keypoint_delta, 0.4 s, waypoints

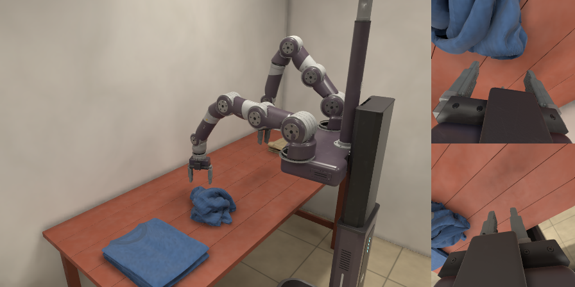R 235 637 1594, -7 100 6, 92 4 38, 28. L -88 787 1459, 0 100 0, -97 0 24, 88. Base. Camera 1690, -1 38 93, 100 2 0

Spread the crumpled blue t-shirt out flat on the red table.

R500500500 L499585499497501473503501527 B500500500
